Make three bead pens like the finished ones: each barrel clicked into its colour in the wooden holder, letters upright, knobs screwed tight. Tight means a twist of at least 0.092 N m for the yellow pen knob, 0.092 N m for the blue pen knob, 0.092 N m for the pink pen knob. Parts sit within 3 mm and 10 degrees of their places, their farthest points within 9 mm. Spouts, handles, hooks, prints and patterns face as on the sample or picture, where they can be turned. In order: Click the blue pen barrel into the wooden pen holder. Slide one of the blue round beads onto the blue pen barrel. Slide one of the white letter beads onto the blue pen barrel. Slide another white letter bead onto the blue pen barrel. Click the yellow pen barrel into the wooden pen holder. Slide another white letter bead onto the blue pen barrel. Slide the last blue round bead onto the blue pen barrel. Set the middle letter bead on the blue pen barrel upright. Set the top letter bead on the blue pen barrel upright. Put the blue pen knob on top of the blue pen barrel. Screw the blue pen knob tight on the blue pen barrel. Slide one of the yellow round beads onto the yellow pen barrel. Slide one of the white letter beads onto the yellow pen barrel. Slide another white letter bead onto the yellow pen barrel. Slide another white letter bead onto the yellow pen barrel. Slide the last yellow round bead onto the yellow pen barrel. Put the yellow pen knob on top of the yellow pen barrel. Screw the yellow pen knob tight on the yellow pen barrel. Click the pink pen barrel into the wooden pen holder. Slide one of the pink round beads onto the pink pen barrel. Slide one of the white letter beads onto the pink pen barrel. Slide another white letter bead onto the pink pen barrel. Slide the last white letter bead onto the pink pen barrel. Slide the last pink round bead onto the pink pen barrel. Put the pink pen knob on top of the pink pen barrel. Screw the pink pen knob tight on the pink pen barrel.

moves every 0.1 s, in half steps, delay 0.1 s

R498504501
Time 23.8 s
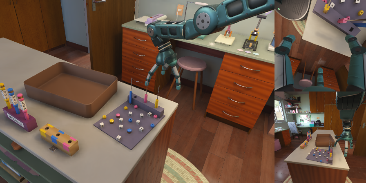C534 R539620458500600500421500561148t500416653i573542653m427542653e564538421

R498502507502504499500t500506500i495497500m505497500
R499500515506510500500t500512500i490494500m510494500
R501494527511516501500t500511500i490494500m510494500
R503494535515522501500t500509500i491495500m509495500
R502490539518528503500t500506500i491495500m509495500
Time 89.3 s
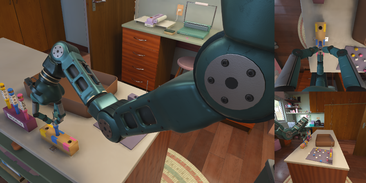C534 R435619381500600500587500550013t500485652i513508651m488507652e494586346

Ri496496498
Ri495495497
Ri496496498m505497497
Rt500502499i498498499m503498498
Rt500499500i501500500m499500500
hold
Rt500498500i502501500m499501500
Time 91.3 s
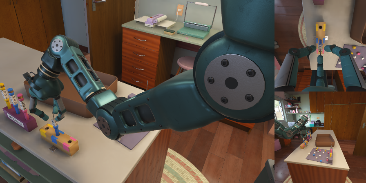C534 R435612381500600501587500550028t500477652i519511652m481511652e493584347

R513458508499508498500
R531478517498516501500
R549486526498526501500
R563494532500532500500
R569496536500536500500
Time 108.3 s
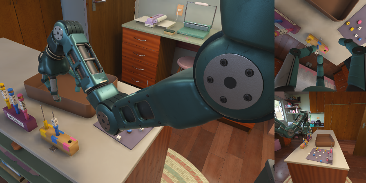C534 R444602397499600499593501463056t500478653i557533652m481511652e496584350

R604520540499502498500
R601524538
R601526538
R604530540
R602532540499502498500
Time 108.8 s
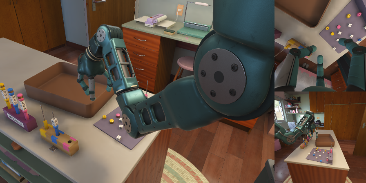C534 R471608407499600499593501462056t500478653i557533652m481511652e512590353

R601536538
R599536539
R599538537502502499500
R599540537
R599544537
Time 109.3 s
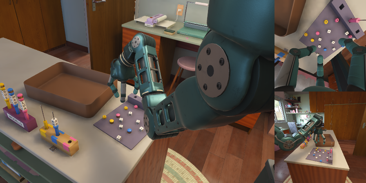C534 R498617417499600500592500461056t500478653i557533652m481511652e526593354

R597546538
R594550536
R589552534501502497500
R573550529
R555546520
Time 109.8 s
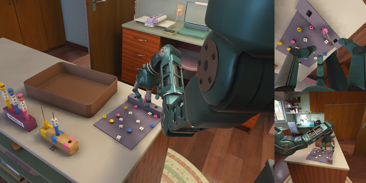C534 R521630426500600500592500460056t500478653i557533652m481511652e536592356

R531534511
R512520504
R503510503
hold
R500502500
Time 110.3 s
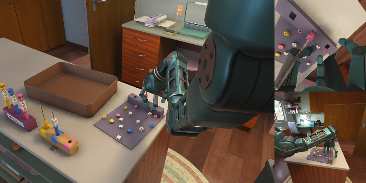C534 R526635427500600500592500460056t500478653i557533652m481511652e538592356

hold
hold
R499520498
R499540498
R500548500
R500542500
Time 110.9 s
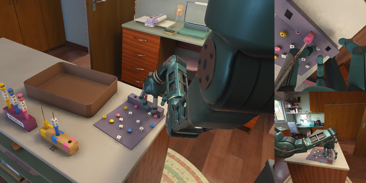C534 R526641427500600500592500460056t500478653i557533652m481511652e538593355

R500530500
R500520500
hold
hold
hold
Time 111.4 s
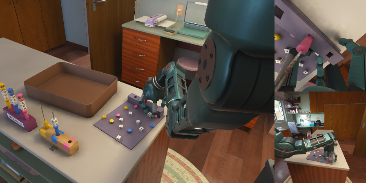C534 R526645427500600500592500460055t500480653i557533652m482510652e538593354

Rt500502500m501499500
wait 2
Rt500502500m501499500
hold
Rt500502500m501499500
Rt500502500
Rm501499500
Rt500502500
Rm501499500
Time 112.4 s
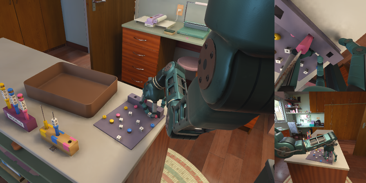C534 R526645427500600500592500460051t500483653i557533652m483510652e538593354

Rt500502500
Rm501499500
Rt500502500
R500500500t500502500
R500480500
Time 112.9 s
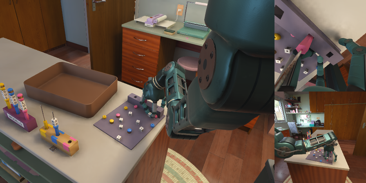C534 R526645427500600500592500460050t500485653i557533652m484509653e538593354

R497454499t500502500m501499500
R485430494t500502500
R470418487498498501500t500502500
R449422475498494501500t500503499m501499500
R429432464500492500500t500504498
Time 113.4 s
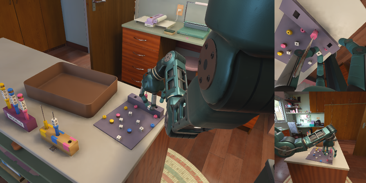C534 R521629425500600500592500461049t500486653i557533652m483510653e536592355

R416446456500492500500
R411454454498492501500
R408462452498492501500
R407466453498492501500
R407472453498492501500
